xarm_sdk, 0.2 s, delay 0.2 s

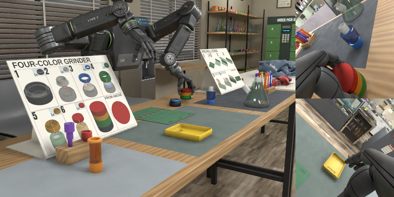R 456 -339 248, 0 0 -100, 100 0 0, 81, tips 13 -10 103, 18 89 104, 3 89 105, -11 90 102, -24 88 86. L 379 145 49, 0 0 -100, -71 -71 0, 52, tips 12 -8 104, 19 -72 105, 3 -73 105, -10 -67 102, -23 -67 92. Base. Camera 1131 -1302 319, -56 81 -18, 83 57 0
right.set_servo_cartesian([456.3, -339.0, 248.0, -179.9, -0.1, 90.0])
right.set_gripper_position(850)
right.move_thumb(12.5, -10.3, 103.3)
right.move_index(17.8, 89.0, 104.3)
right.move_middle(3.3, 89.5, 105.3)
right.move_ring(-10.6, 89.9, 102.2)
right.move_little(-23.7, 87.8, 85.8)
left.set_servo_cartesian([379.2, 145.1, 49.3, -179.9, 0.3, -44.8])
left.set_gripper_position(544)
left.move_thumb(11.9, -8.4, 104.5)
left.move_index(19.1, -72.2, 105.3)
left.move_middle(2.9, -73.1, 104.9)
left.move_ring(-10.5, -66.6, 102.1)
left.move_little(-23.0, -67.3, 91.9)
base.move(0.0, 0.0, 0.0)

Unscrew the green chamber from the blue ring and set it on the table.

right.set_servo_cartesian([456.2, -340.2, 247.5, -179.9, -0.1, 90.0])
left.set_servo_cartesian([376.8, 147.9, 31.7, -179.8, 0.3, -48.8])
left.set_gripper_position(389)
left.move_thumb(13.8, -36.1, 99.2)
left.move_index(17.7, -58.2, 104.9)
left.move_middle(3.7, -63.9, 103.8)
left.move_ring(-9.8, -64.1, 102.3)
